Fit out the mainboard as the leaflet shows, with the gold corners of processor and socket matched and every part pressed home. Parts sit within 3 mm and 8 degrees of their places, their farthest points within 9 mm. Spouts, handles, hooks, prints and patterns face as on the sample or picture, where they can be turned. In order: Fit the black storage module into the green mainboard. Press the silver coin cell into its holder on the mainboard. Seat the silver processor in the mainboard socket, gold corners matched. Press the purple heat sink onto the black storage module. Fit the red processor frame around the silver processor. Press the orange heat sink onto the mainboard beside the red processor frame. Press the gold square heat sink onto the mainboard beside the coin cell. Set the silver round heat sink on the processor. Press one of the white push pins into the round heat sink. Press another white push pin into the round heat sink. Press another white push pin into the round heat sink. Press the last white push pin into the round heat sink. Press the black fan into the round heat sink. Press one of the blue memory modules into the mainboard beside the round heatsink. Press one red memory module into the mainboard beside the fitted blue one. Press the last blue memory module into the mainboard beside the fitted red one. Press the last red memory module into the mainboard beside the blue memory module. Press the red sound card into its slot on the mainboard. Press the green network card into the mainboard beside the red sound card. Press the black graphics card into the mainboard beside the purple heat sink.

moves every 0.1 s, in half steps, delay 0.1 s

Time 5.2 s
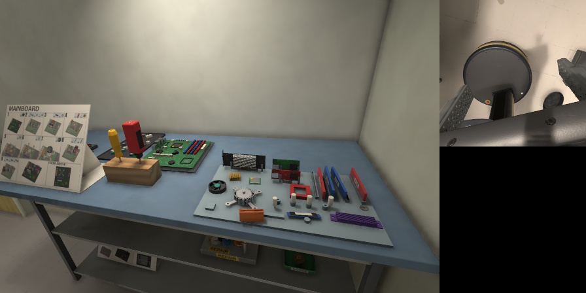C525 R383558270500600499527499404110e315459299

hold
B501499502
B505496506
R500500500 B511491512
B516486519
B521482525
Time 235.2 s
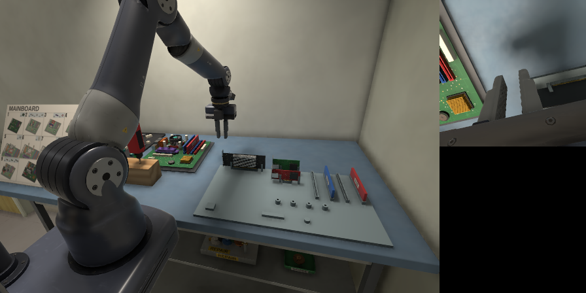C525 R501581439499600501597502474018e466475378

R588498435
R588498435
R587500434499502498500
R587500434
R587498434
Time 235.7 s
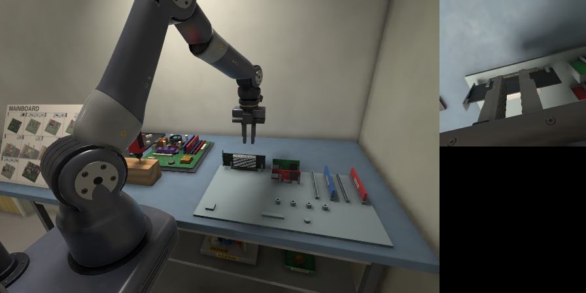C525 R525581421499600501596501474018e477476370

R588498435
R588500435
R588500435
R588498435499502498500
R587502434
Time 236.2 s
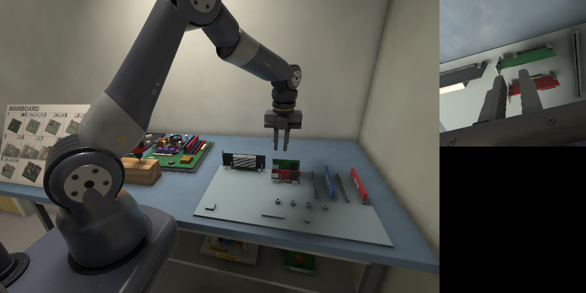C525 R550581403499600501596501473018e489481363

R587506434
R586512436
R577518441
R562526451
R543532466
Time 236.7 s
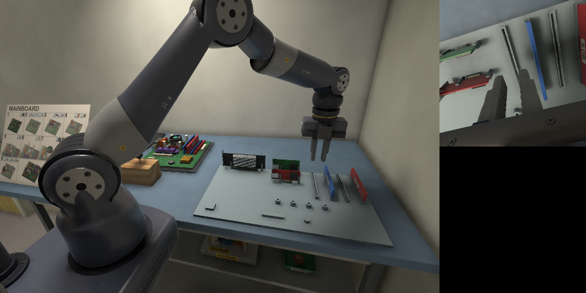C525 R571584387499600500596501473018e500490357

R523530483
R506520494
R499510498
R499504498
hold
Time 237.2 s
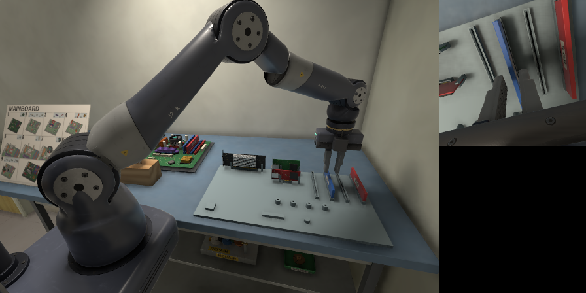C525 R577591382500600500596500473018e505496356

hold
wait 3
R496498502
hold
R496498500
R497498499
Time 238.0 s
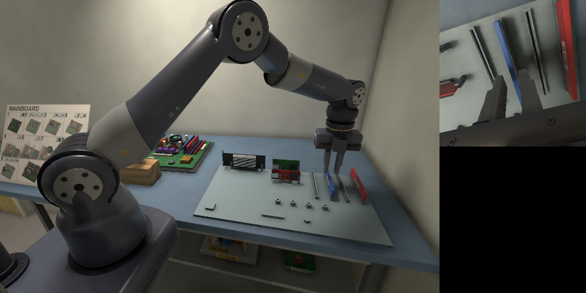C525 R577591383500600500596500473018e505496356

hold
hold
R499506498500502500500
R499516498
R499528498
R497534499499500498500
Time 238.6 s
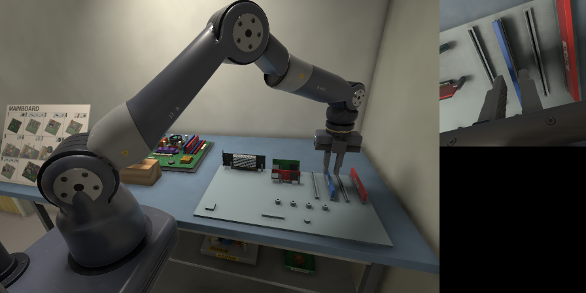C525 R577593383500600500596500472018e506496356

R497530499
R498518501
R497508499
hold
hold
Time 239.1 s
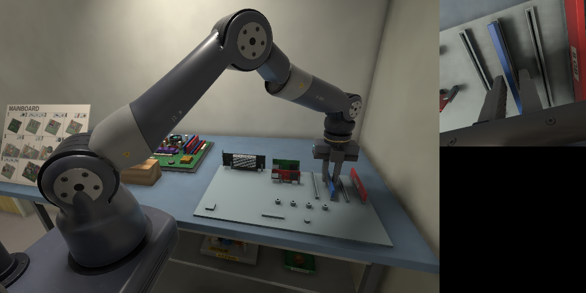C525 R577599383500600500596500472018e507499357

R500498500
hold
R497500499500500500482
hold
hold
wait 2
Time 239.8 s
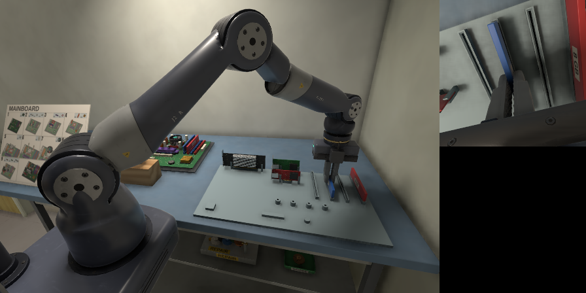C525 R577600383500600500596500472005e507499357

hold
R500488500
R500476500
R496458502
R489442506
R474428519
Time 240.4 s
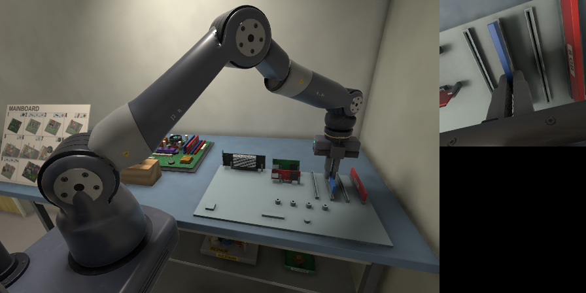C525 R577593383500600500596499472005e505495357

R453426532
R436438545
R423454556
R416470563
R414484564501498502500
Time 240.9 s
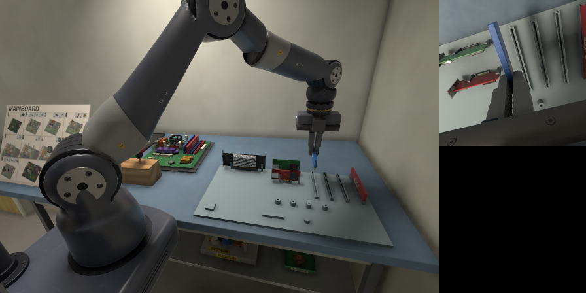C525 R561577395501600500596499472005e491482360

R412492565
R412496565
R412498565
R414498564
R413498562
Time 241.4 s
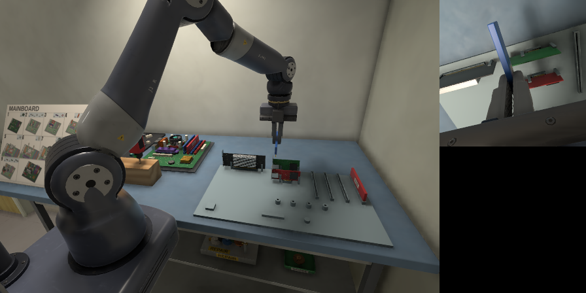C525 R538576413500600500596500473005e478476367

R414498564500498500500
R414500564
R414500564
R414498564
R414498564
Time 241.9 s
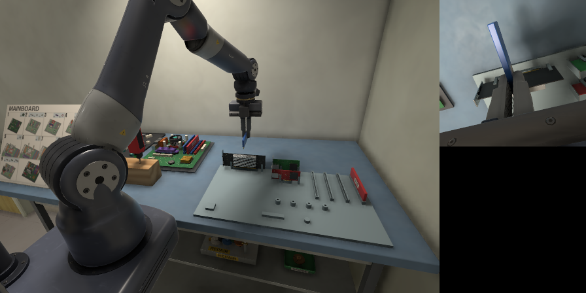C525 R514576431501600500596499473005e468474375

R414498564
R414498564502498499500
R414500564
R414502564501498502500
R416508563
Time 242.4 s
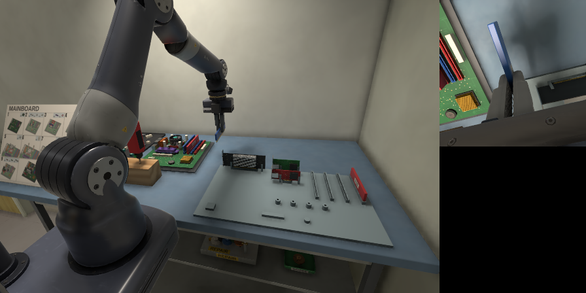C525 R493576448501600500597499474005e459475381

R418516564
R421528560
R428538552
R451548535
R470550520
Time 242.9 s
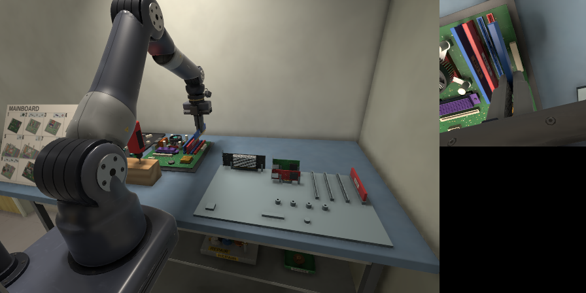C525 R469584466500600500597500475005e450485395

R489538508
R498522501
R501510497
R501504497
hold
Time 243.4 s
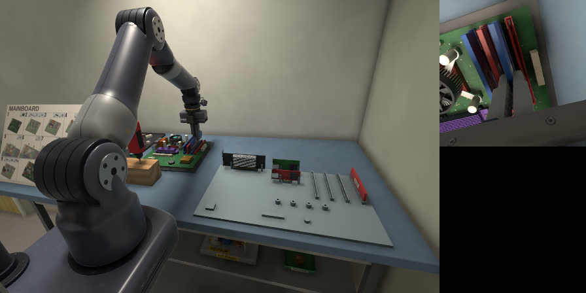C525 R467592468500600501597500475005e450488398

hold
hold
hold
R501498497
R503498496
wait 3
R499504494501500502500
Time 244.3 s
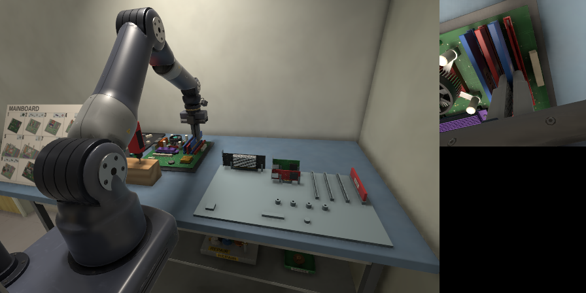C525 R467592468500600501597500475005e450488398

R498510492502500504500
R497510495
R496508497
R497510499
R499512498
